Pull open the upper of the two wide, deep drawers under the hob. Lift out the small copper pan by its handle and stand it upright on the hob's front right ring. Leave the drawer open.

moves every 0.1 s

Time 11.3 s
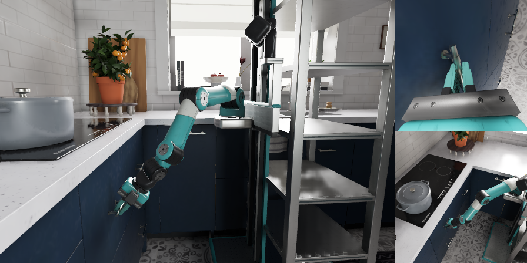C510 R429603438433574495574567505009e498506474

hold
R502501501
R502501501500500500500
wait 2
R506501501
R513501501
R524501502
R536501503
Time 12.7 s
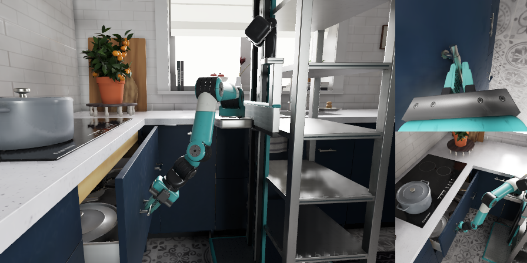C510 R458602440433574494574567506009e514497466

R553502504
R554502504
R556502504
R556502504
R555502504
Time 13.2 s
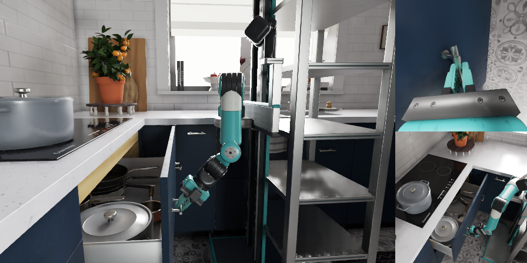C510 R485602442433574494574567506009e534494462

R548502503
R540502503501500500500
R529502502
R519502501
R511502501
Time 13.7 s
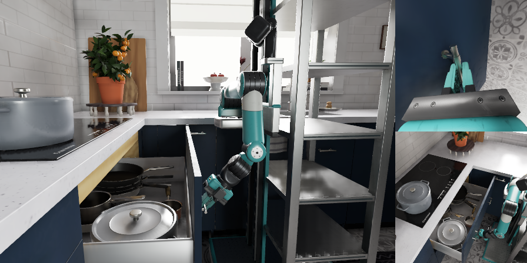C510 R503602444433574494574567506009e550493462

hold
hold
R500502500501500500513
hold
hold
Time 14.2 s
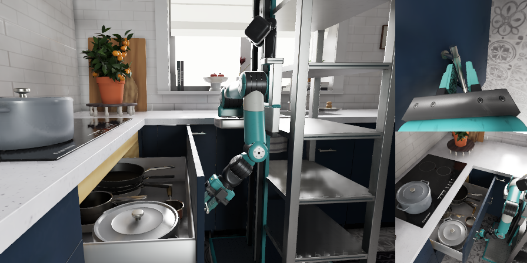C510 R504603444433574494574567506022e551494462

hold
hold
R505496500500500498500
R510489500501500495500
R516482501500501488500
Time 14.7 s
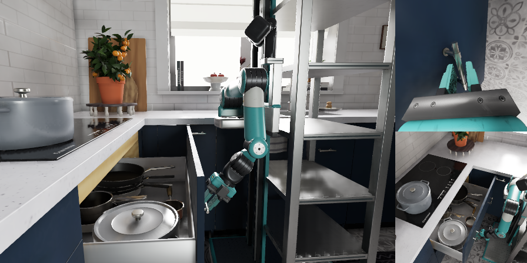C510 R507600444437578495577563507022e551490462

R521478503498504480500
R521480505495509475500
R519484506492513472500
R515486508490517471500
R513483509490520473500
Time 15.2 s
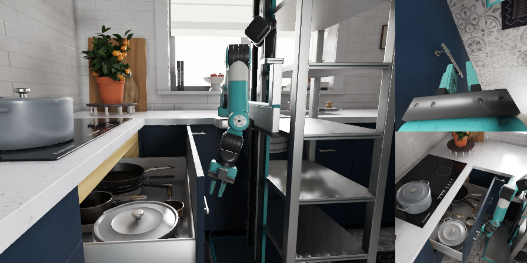C510 R516590447476597493596523483022e538469469

R512476511489523476500
R510469514489525479500
R506462518490528482500
R502457520492530485500
R498452522493532489500
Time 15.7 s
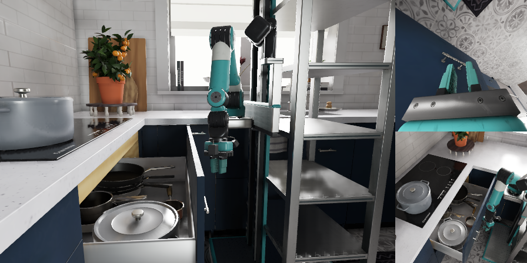C510 R519571455501598480578487439022e526449484

R493452524495532491500
R488453526495533493500
R483456526496533494500
R478461528497534496500
R473468528498534497500
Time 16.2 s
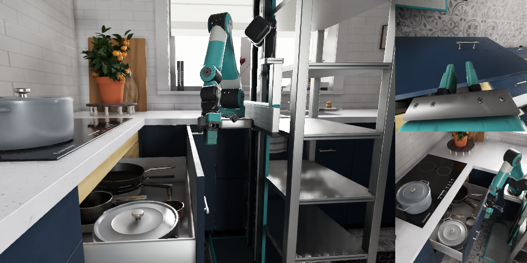C510 R510548469497596472529474408022e526430510

R468476529499534497500
R464482529499534497500
R461490531500534497500
R460496532500534497500
R461504533501533497500
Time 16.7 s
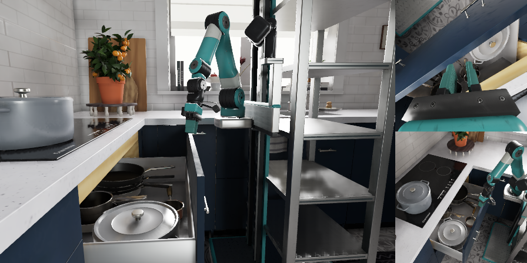C510 R490541484487596476469473409022e524425524

R461511534501533496500
R464519536501533495500
R467526537501533493500
R472533537501532492500
R476538536501530491500
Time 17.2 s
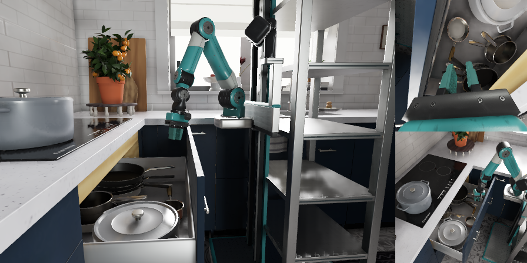C510 R472554503488598486421482441022e507430525

R481543534501528490500
R484546532501526490500
R488550528501523490500
R491552525500520491500
R494551518500514494500
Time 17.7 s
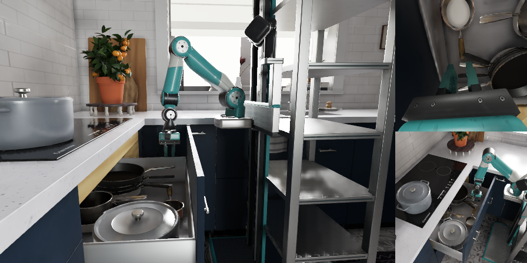C510 R465576517500599490403497476022e481449528

R497551513500509496500
R500542507
R501530503
R501517501500499501500
hold
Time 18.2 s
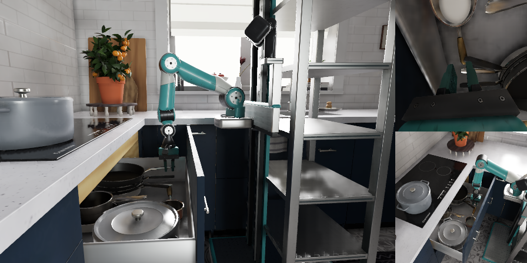C510 R464595521502599490401501484022e469467529

hold
hold
hold
R501507497500500500524
R502516494
R503528489
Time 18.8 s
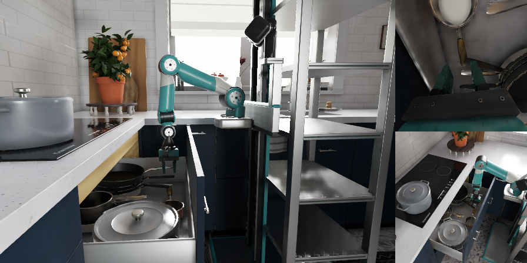C510 R464598520502599490401501483046e467470528

R503536486500499501500
R503542485
R503542487
R503540489
R502537492
